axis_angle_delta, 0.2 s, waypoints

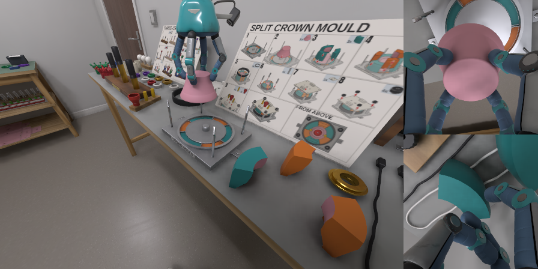R -34 -787 85, 0 1 -100, -45 -89 0, 0, tips 0 22 82, 28 0 123, 0 -4 106, -28 0 123. L 489 91 164, 0 0 -100, -8 -100 0, 54, tips 0 33 122, 33 0 123, 0 -34 123, -34 0 123. Base. Head 11 38. Camera 160 17 251, 77 16 -62, 20 -98 0

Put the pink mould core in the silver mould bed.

right position: 0.0 0.0 0.1; rotation: -0.06 0.14 -0.99 0.3; thumb: 0.0 0.1 0.3; index: 0.0 0.0 0.0; middle: 0.0 -1.0 -0.8; ring: 0.0 0.0 0.0
left position: -1.0 -2.5 -6.6; rotation: 0.04 -0.90 0.42 0.6; gripper: 4.0; thumb: 0.0 -3.2 -1.6; index: -4.4 0.0 -2.7; middle: 0.0 4.5 -2.7; ring: 4.5 0.0 -2.7
base: 0.0 0.0 0.0
head: -0.4 -0.1
